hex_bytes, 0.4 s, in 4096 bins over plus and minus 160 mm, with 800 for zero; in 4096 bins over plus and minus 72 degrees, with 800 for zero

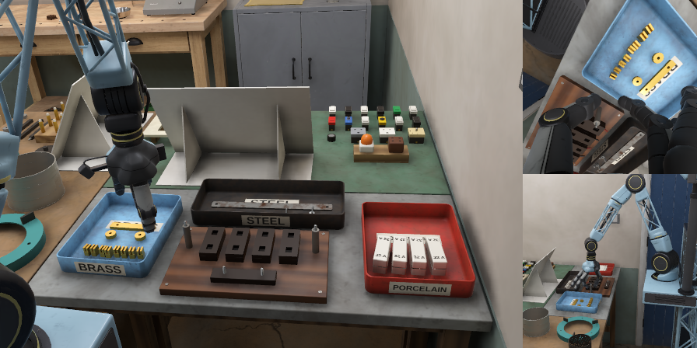R -281 594 881, 0 100 1, -40 0 92, 29, tips 0 -27 176, 30 119 162, 0 25 178, -30 120 161. Camera 686, -3 50 87, 100 6 0

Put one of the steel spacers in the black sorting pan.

61D7307768017FC42DCF480080080080080C7EE80080080080080D7F7
